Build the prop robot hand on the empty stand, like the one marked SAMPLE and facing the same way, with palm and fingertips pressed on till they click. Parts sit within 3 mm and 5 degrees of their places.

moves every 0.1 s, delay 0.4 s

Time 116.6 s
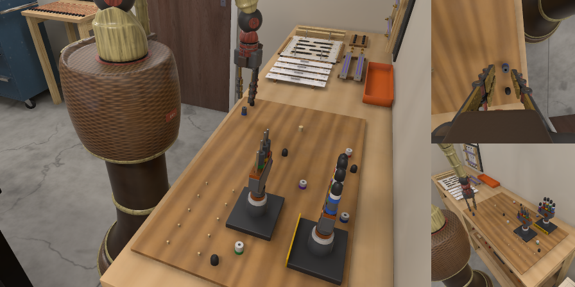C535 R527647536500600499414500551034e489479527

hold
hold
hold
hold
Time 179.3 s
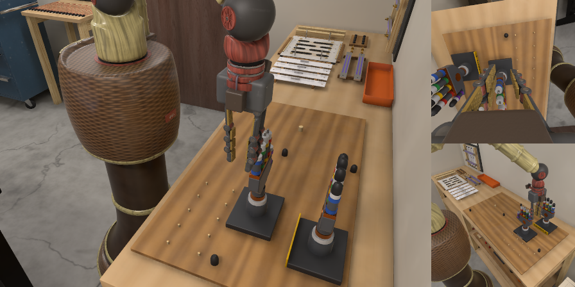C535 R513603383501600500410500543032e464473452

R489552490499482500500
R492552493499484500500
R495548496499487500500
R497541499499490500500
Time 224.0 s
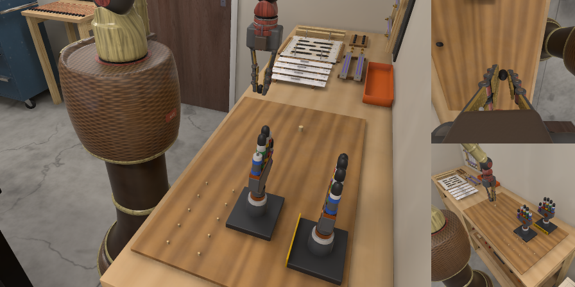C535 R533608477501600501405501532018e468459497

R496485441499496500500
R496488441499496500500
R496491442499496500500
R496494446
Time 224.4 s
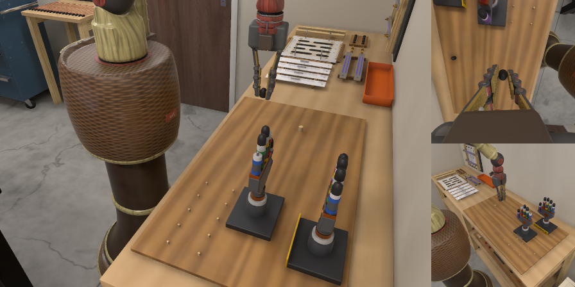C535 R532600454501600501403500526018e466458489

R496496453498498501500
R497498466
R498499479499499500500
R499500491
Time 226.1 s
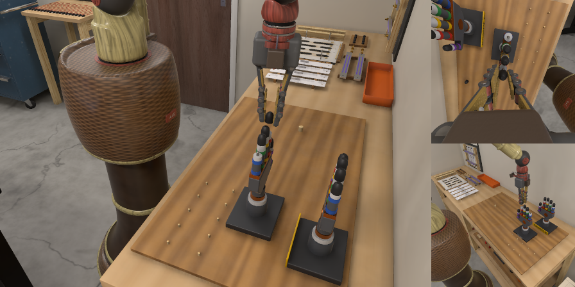C535 R531594414500600499402500518018e468463472

R499506501
R499505501
R499504501
R499504501
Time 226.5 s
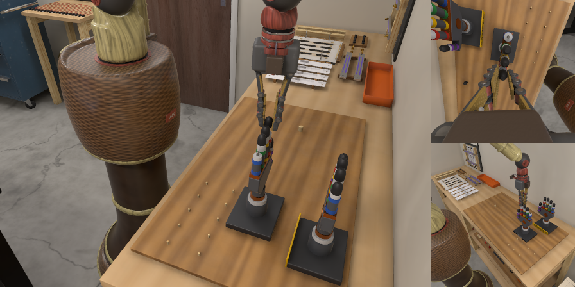C535 R531598414500600500402500518018e469465471

hold
R499502501
hold
hold
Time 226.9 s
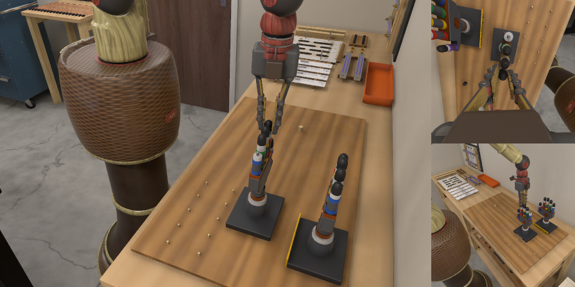C535 R531600414500600499402500518017e470466470

R499505501
R499509501
R499511501
R499512501
hold
R499510501
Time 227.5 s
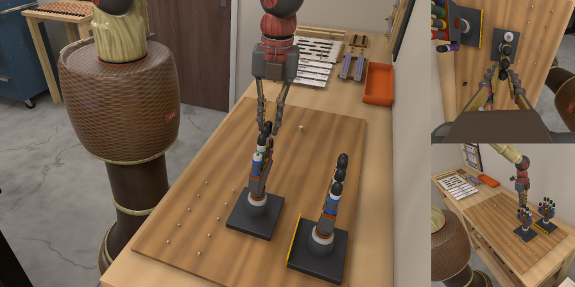C535 R531601414500600499402500518017e470466469

hold
hold
R499506501
R499502501
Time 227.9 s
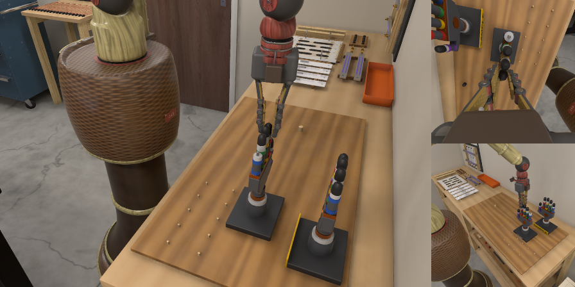C535 R531602414500600499402501518017e471467469

R499499501
R499497501
hold
hold
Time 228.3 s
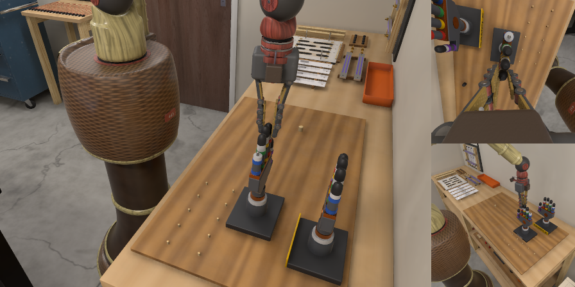C535 R531602414500600499402500518017e471467469

hold
R499497501499500499512
hold
R499497501500500500500
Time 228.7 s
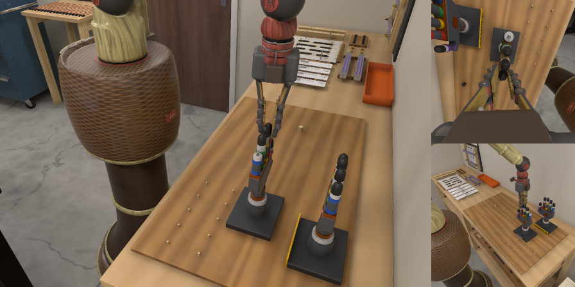C535 R531602414500600500402500518017e471467469

hold
hold
hold
hold
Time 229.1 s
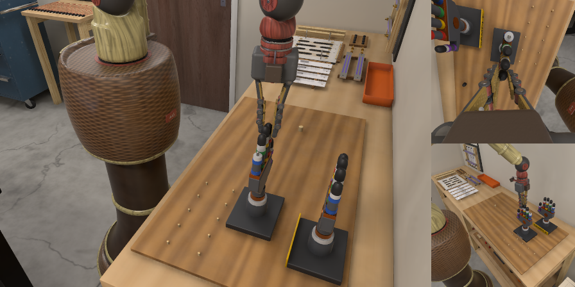C535 R531602414500600499402501518018e470466469

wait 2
R499487501
R500474501
R505460503
R511460507500501500505
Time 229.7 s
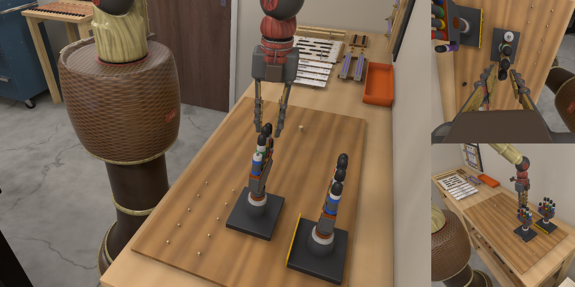C535 R531601414500600499402500518029e470466469

R527477513500503500500
R541503519500504500500
R548525521500505500500
R547532520500506500500
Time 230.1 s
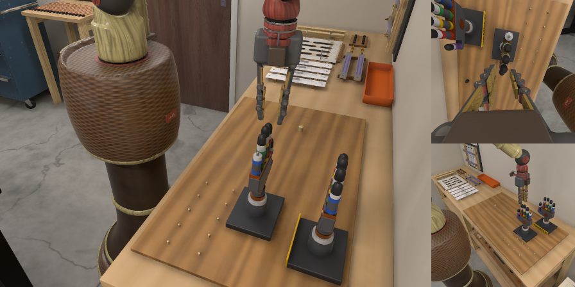C535 R532591415500600499402501518029e468463472

R541535519501506500500
R538535519500507499500
R536537518500507498500
R536539518500507498500
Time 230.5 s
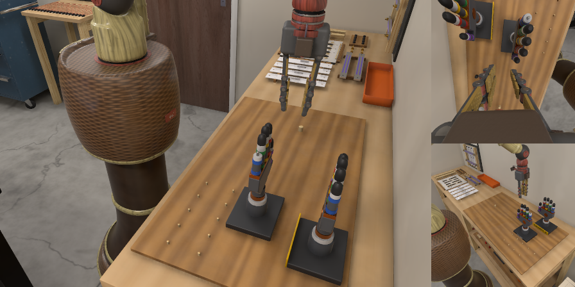C535 R549593422500600499403500524035e475466474

R536541516500507499500
R536542516500507499500
R534543515500507499500
R532544515500507499500
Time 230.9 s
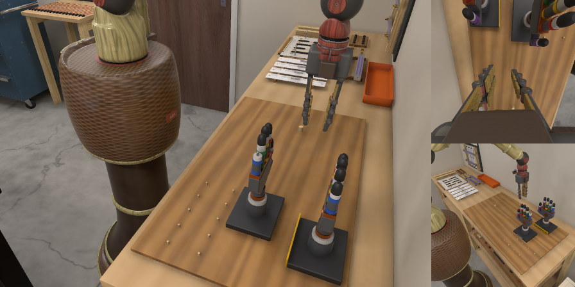C535 R565608430499600500406500534034e489477473

R531545514500507499500
R529545513500506498500
R524543511500505498500
R517539508
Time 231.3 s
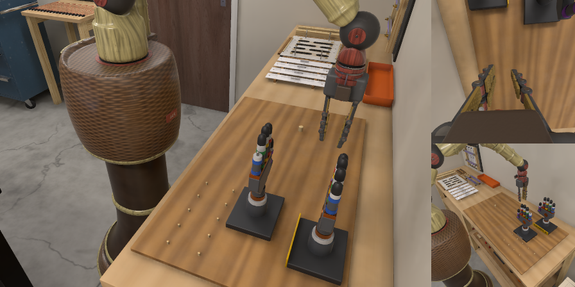C535 R580626436499600500410499543034e503492473

R509529504500502499500
R503519502
R500508500500501498500
hold
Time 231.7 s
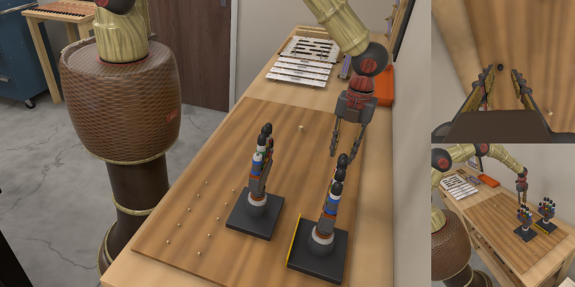C535 R592644441499600500413499550034e514509474

hold
hold
hold
hold
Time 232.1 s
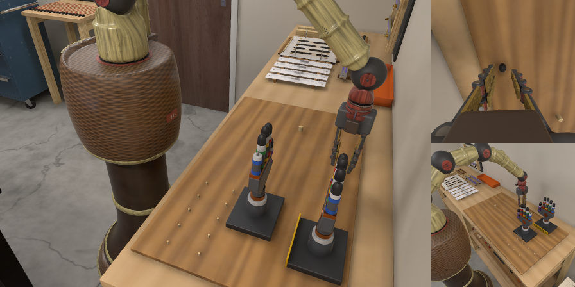C535 R594651443500600500414500551034e517517474

R498498499
R498498498
hold
hold
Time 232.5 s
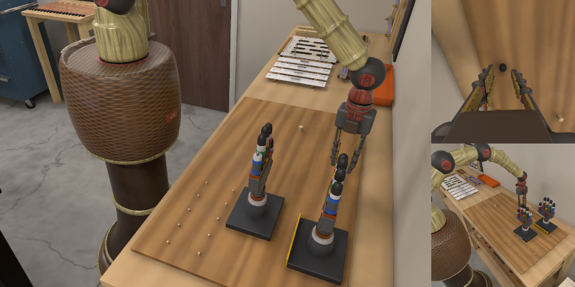C535 R594651442500600500414500551034e517517474

hold
R498506500
R498514500
R498520500
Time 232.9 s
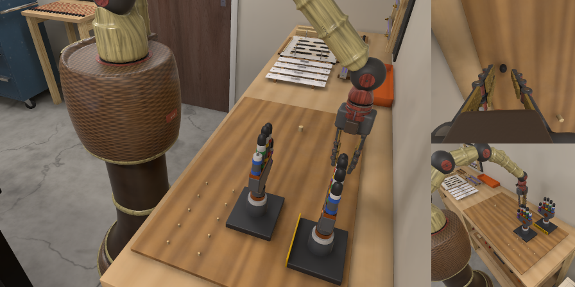C535 R594651442500600500414500551034e517517473

R499520500
R498516500
R498510500
hold
R498499500
